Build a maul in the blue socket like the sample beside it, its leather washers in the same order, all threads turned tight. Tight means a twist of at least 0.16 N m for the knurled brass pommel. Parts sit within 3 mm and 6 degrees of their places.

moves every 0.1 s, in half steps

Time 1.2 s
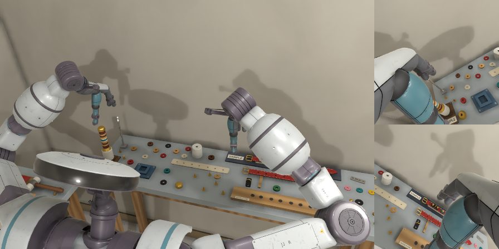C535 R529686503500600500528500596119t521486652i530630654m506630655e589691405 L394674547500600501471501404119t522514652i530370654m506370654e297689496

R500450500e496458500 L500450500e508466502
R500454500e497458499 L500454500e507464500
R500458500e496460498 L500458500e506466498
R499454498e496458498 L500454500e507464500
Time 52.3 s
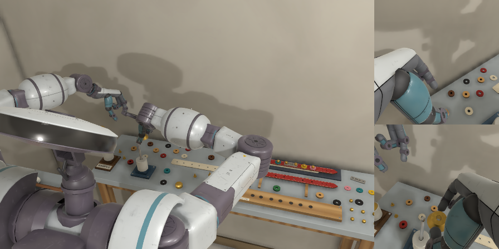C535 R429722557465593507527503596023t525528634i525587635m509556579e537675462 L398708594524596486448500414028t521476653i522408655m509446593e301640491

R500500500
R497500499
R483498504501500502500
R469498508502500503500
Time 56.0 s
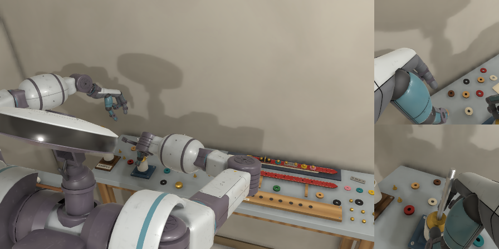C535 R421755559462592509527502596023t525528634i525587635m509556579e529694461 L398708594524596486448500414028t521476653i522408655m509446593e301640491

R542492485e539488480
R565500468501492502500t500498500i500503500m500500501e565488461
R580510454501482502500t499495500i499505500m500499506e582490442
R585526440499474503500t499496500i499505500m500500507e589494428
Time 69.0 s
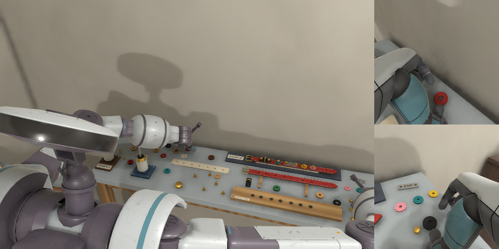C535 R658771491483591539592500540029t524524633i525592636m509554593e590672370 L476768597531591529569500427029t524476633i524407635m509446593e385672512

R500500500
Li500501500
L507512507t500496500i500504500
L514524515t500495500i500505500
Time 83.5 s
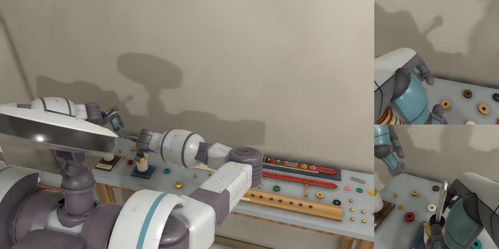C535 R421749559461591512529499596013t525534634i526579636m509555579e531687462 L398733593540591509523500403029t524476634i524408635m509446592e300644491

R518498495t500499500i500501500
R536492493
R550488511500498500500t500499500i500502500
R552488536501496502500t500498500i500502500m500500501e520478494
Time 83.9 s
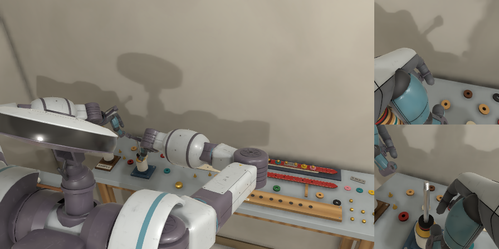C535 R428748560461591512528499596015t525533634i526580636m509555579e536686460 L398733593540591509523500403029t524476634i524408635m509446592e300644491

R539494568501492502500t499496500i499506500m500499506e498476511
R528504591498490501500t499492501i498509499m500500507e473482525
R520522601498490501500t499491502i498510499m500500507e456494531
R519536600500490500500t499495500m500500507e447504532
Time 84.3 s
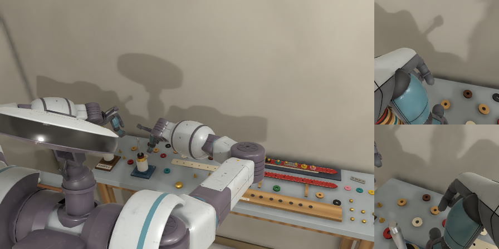C535 R434749577459591509522500598027t524525635i525589635m509555586e531682464 L398733594540591509523500403029t524476634i524408635m509446592e300644491

R521554591501490502500t500499499m500499506e438516530
R518562584503490501500t500501498i500501500m500500505e432524527
R513564568503492501500e431528523
R505566549502494499500e437534517
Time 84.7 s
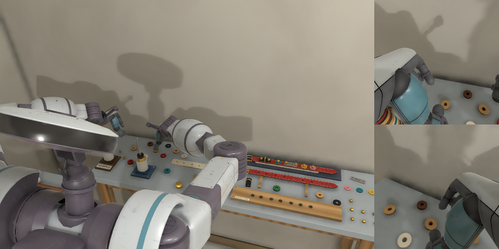C535 R437762594458591505514501599029t524524633i524592635m509555592e517686470 L398733593540591509523500403029t524476634i524408635m509446592e300644491

R498558530e452532510
R493548514502498499500e466528506
R495530503e482516502
hold
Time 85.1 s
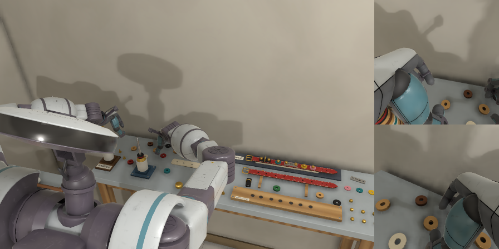C535 R437772598458591504512501599029t524524633i525592635m509555593e509691471 L398733594540591509523500403029t524476634i524408635m509446592e300645491

hold
hold
hold
hold
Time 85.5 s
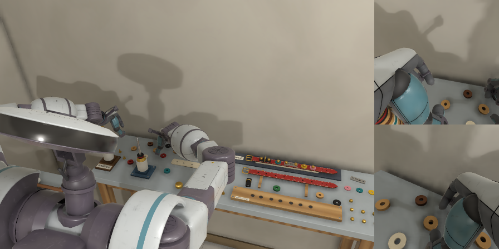C535 R437771598458591505512500599029t524524633i525592635m509555593e509691471 L398733593540591509523500403029t524476634i524408635m509446592e300644491

R488512500t500503500i500497500
R478524502t500505500i500495500
R477528501t500504500
R489522502t500504500i501495500
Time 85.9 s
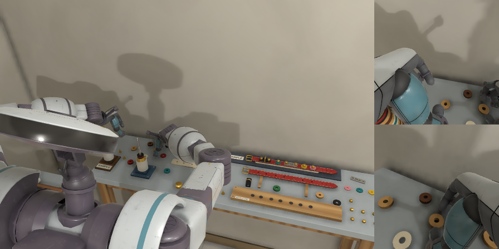C535 R433775598458591505512500599023t524528633i525588635m509555593e505693472 L398733593540591509523500403029t524476634i524408635m509446592e300645491

R496512500t500503500i501495500
Rt500503500i501495500
Rt500503500i500495500
Rt500503500i500495500
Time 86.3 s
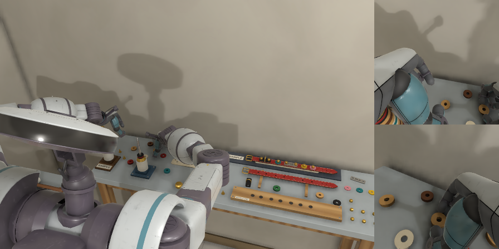C535 R433776598458591505512500599017t525531633i526582635m509555593e504694472 L398733593540591509523500403029t524476634i524408635m509446592e300644491

Rt499503500i500495500
Rt500499500i500499500
Rt500502499i500498499m500500498
R501500502t500504499i501496498m500499496
R500482500t500504499
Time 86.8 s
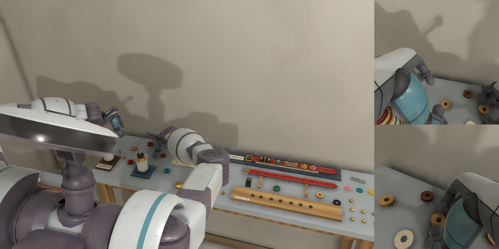C535 R433777598458591505512500599014t525533633i526580635m509555591e505694472 L398733593540591509523500403029t524476634i524408635m509446592e300645491

R502460499t500505499i501495498m500500496
R505434490501500502500t500502499i501496499m500500496e541462497
R507422474i500497499m500500496e559454493
R516418454m500500496e579454482
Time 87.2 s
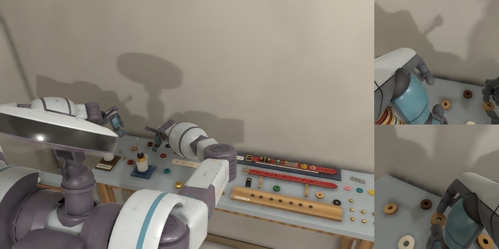C535 R434764596458591506512499599013t525534633i526580635m509554586e513687471 L398733594541591509523500403029t524476634i524408635m509446592e300644491

R521426437e587462473
R522426431t500503499i501495499m500501497e586462468
R516426428i501495498m500501497e578460469
R504428428t500504499i501494498m500501497
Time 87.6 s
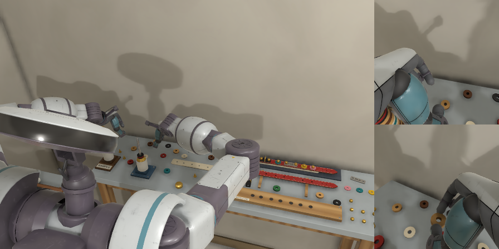C535 R438749582458591506513499599013t525534633i526580636m509555582e531679465 L398733593540591509523500403029t524476634i524408635m509446592e300644491

R491426430t500504498
R477424434m500500498
R464426437e525462491
R458432442e515460497
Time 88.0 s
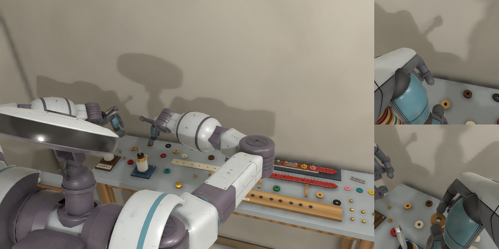C535 R434733568458590506513499599013t525534633i526580635m509555579e540673460 L398733593540591509523500403029t524476634i524408635m509446592e300645491

R459436448
R466450458
R475464469
R486482483
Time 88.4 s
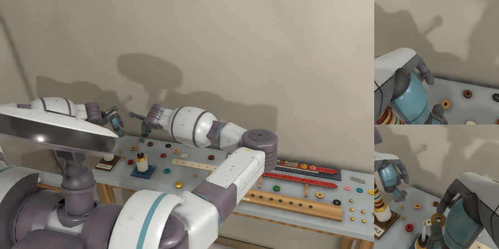C535 R428722559458591506512499599013t525534633i526580635m509555579e541668460 L398733593540591509523500403029t524476634i524408635m509446592e300645491

Rt500502499i501496498
Rt500501499i501497499m500500501
Ri500497499m500500503
R497500502m500500504
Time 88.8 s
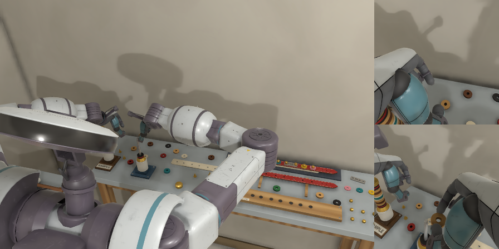C535 R427721558458591505512500599013t525534633i526580636m509555580e541667460 L398733594540591509523500403029t524476634i524408635m509446592e300645491

R485502503
R473502503502500499500
R472504504503500498500e480500513
R476506504504500500500e483500511
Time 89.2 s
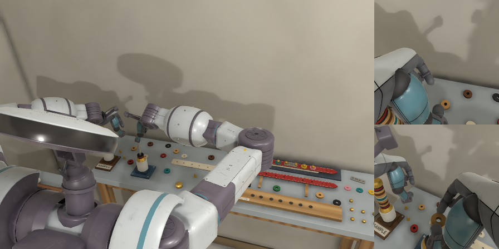C535 R423722559458591506512499599013t525534633i526580636m509555583e538668462 L398733593540591509523500403029t524476634i524408635m509446592e300644491

R483508504
R494512502
R498512501
R500518500
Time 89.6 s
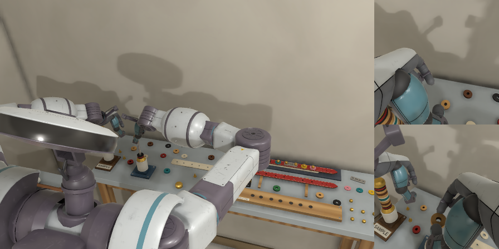C535 R421724560458591507512497599013t525534633i526580636m509555583e537669463 L398733594540591509523500403029t524476634i524408635m509446592e300644491

R500528500
R501534502
R501546502
R500562500e494530499
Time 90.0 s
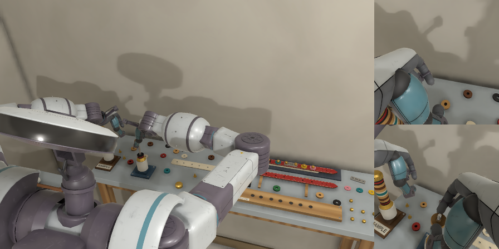C535 R421731560458591507512497599014t525534633i526580636m509555583e536674463 L398733593540591509523500403029t524476634i524408635m509446592e300644491

R499576498e492536498
R500576500e491542497
R500562500e492538495
R500544500e493526497
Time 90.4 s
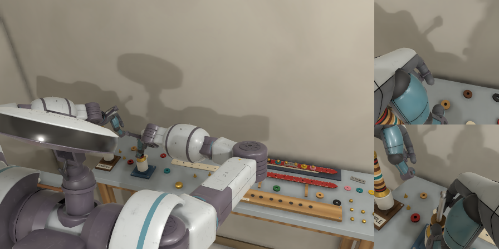C535 R421746559458591507512498599014t525534633i526580636m509555583e534681462 L398733593540591509523500403029t524476634i524408635m509446592e300645491

R500522500
hold
Rt499501499m500499501
Rt499502499i501496498m500499500
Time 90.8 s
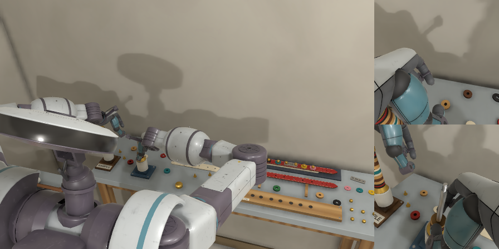C535 R421748559458590507512497599013t525534633i526580636m509555583e534683462 L398733593540591509523500403029t524476634i524408635m509446592e300645491

L501504502
Rt500501500i500499500m500501499 L510514508500498500500
R506500501t500499500i500501500m500501500 L522526516500494500500
R522496500 L537544528500492500500e550516534
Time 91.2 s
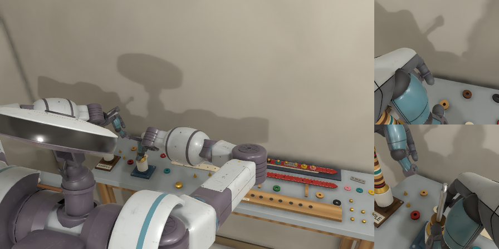C535 R421748559458591507512497599014t525533633i526581636m509555582e534683462 L400736595540591510525499403029t524476634i524408635m509446592e303646493

R543494501500502500500t500499500i500501500 L547554539503490501500e568522542
R565498513500508500500t500499500i500501500 L556564542503488501500
R578508528498514501500t500497500i499504500m500500501 L560566545502486499500
R580524546498522501500t499493500i499508500m500499505e511510491 L559570543500486500500
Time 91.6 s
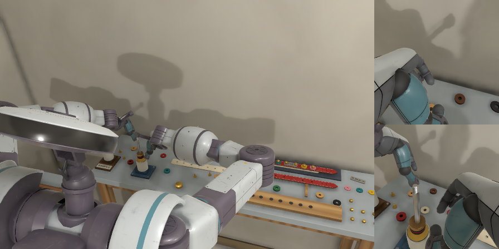C535 R433748562459591509517498598017t525531633i526583636m509555583e540682458 L411748604540591513532500405029t524476634i524407635m509446592e318653502

R577534564498528501500t499491502i499510499m500499506e494514499 L554570544500486500500
R574538571498530501500t499494500m500500507e483520506 L544566536503488501500
R574540571499532498500t499498500m500500505e479522509 L533560526503490501500
R575540568499532498500t500500499e474524512 L520554513
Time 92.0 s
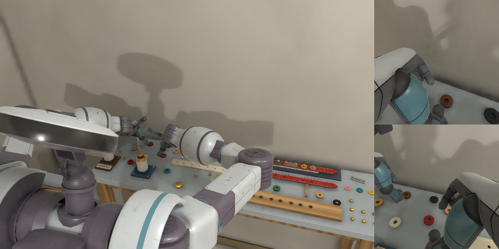C535 R449756577461591516538500593030t524523634i525592635m509555591e538686458 L420762611538591516540499408029t524476634i524407635m509446592e333662508

R572538568500532500500m500500502e468522513 L513540509502496499500
R561542561500530500500e464522514 L505520504
R546552549500526500500e459528514 L500510500
R523552533502518499500e463530512
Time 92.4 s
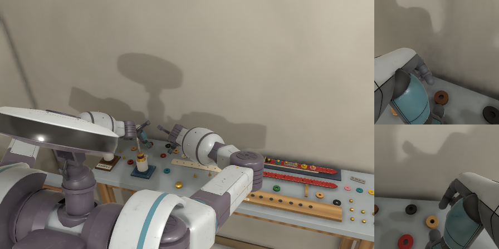C535 R462766590464591523556501583029t524524633i525592635m509555593e531691461 L422768612539591517542500409029t524476634i524407635m509446592e337666509

R507542519502512499500
R497526507
R497508502
hold
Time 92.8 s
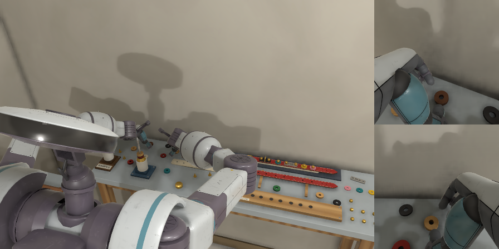C535 R463771592466591525560501580030t524524633i525592635m509555593e527694462 L422768613539591518542500409029t524476634i524407635m509446592e337666509

hold
hold
hold
L512514507t500497500i501503500
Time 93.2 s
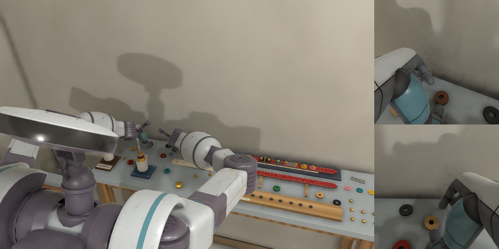C535 R463772592466591525560500580030t524524633i525592635m509555593e526694462 L422768613539591518542500409028t524476634i524408635m509446592e337666509

L522524512t500496500i501505500
L523528509t500496500
L512522507t500496500i500505500
R500500500 L504512502i500505500
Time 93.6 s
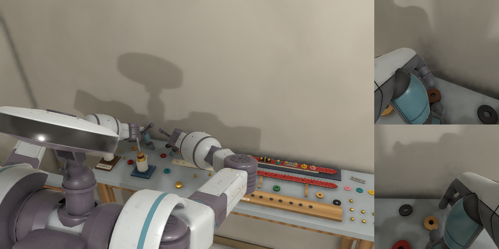C535 R463772592466591525560500580030t524524633i525592635m509555593e526694462 L426773615538591517542500409021t524471634i525414635m509446592e343670510

Lt499497499i500505500e506498501
Li501505500
Lt500497500i501505500
Lt500497500i500505500
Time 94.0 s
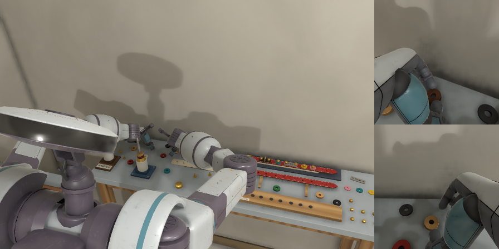C535 R463772592466591525560500580030t524524633i525592635m509555593e526694462 L426773614539591518542500409014t524468633i526420635m509446592e343670510

Lt501500500i499500500
Lt500500499i500501499
L500498500t500497499i500503498m500500497
L500480500t500496499i501505498m500501496
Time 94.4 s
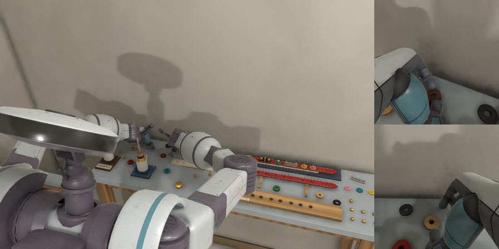C535 R463772592466591525560500580030t524524633i525592635m509555593e526694462 L426773614539591517542500409013t524467633i526420635m509446591e343670510

L497456499
L485434491500502500500t500496499i501506499m500500496e462456496
L469426477500504500500t500495499m500500496e441446490
L449432461500506500500i501506498m500500496e422448482
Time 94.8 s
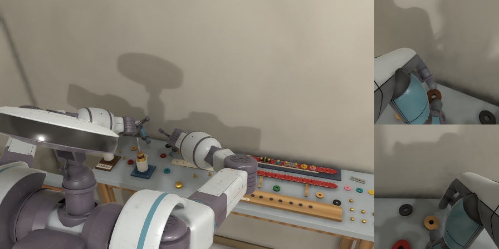C535 R463772592466591525560501580030t524524633i525592635m509555593e527694462 L421759611539591518540500409012t524466633i526421636m509446586e335662509

L439438446500508500500t500495498m500500496e404452469
L445440433497508499500e402456463
L458438424497508499500m500500496e411458462
L474436419497510499500e423460462
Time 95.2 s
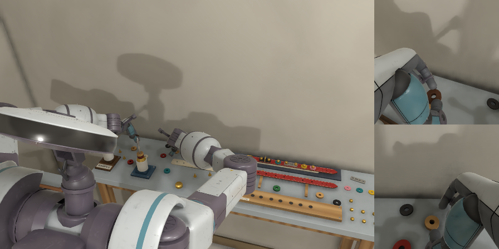C535 R463772592466591525560500580030t524524633i525592635m509555593e527694462 L411746597540590516535501406012t524466633i526421636m509446581e316653501

L482436416498510501500e429464460
L489432417500510500500i501507497m500498498e434464460
L490438414497508499500e442470461
L498438416497508499500e451472465
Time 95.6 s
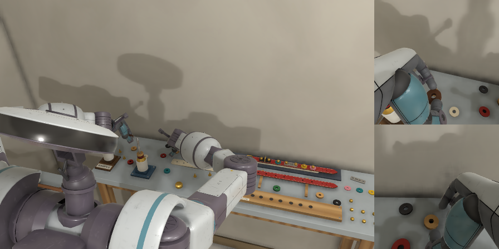C535 R463772592466591525560501580030t524524633i525592635m509555593e527695462 L409733579540590513530501405012t524466633i526421636m509445579e302646493

L511434417497510499500e458472468
L521444418498510501500e470476476
L528448425498508501500
L530458443497506499500
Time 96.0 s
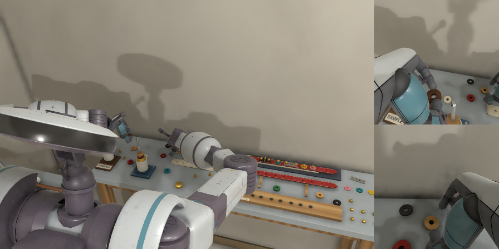C535 R463771592466591525560500580030t524524633i525592635m509555593e527694462 L414721563541591511524501403013t524466633i526421636m509444579e295641487

L523474459497504499500
L515488479
hold
hold
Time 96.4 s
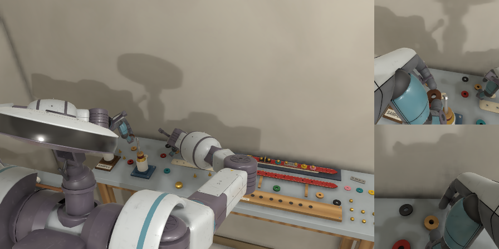C535 R463772592466591525560500580030t524524633i525592635m509555593e527694462 L416718559541591510523500403013t524466633i526421636m509444579e295640487

hold
L512500504503500501500
L526500507
L531504508504500500500e530496521
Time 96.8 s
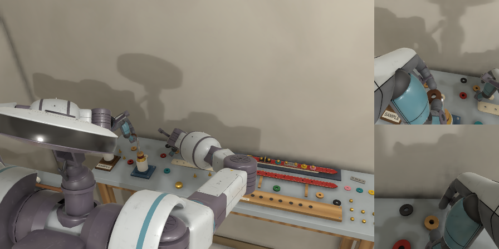C535 R463772592466591525560500580030t524524633i525592635m509555593e527694462 L419718560541590511523502403013t524466633i526421636m509444579e298640489

L526506507504500500500
L515508505
L506510501
L502514499
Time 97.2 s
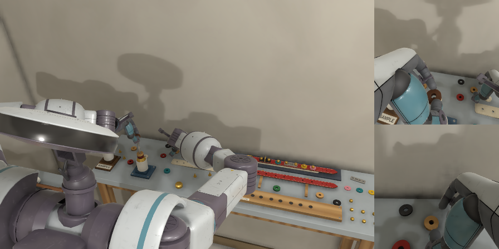C535 R463772592466591525560500580030t524524633i525592635m509555593e527694462 L422720561541590513523503403013t524466633i526421636m509444579e301640491

L500518500
L500524500
L500532500
L500544500e510516508
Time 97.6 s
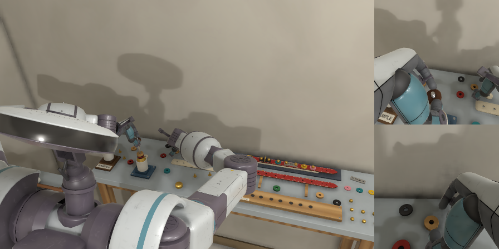C535 R463772592466591525560500580030t524524633i525592635m509555593e527694462 L422726561541590513523503403013t524466633i526421636m509444579e302643492

L500556500e514520510
L500566500e511530510
L499568498e510534508
L499556498
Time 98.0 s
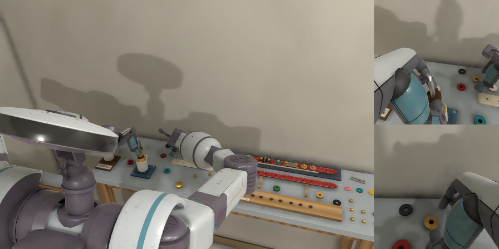C535 R463772592466591525560500580030t524524633i525592635m509555593e527694462 L422739561541590513523503403012t524466633i526421636m509444579e304649494

L500536500
L500518500
hold
L500500500
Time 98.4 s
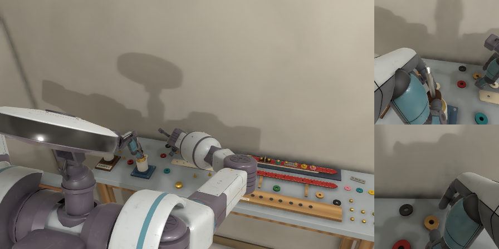C535 R463772592466591525560500580030t524524633i525592635m509555593e526694462 L422743561541590513523503403012t524466633i526421636m509444579e305651495

hold
R498502501t500502500i500498501 Lt500497499i501505498
R493514507t500505500i500495501 L499500498t500499499i500502499
R484524513i500495500 L494498499t500501500i500499500
R483526511t500505500i501495500 L480494494
